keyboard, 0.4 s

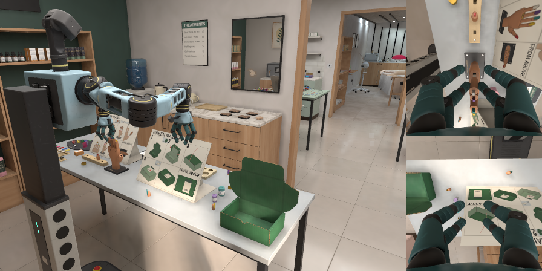R -94 401 1202, 0 100 0, -80 0 59, 31, tips 19 -24 131, 19 24 131, -19 24 131, -19 -24 131. L -589 516 1611, -1 100 -1, 60 1 80, 32, tips 19 24 131, 19 -24 131, -19 -14 134, -19 14 133. Base. Camera 1515, 0 30 95, 100 1 0

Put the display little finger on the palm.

L> d1 f8
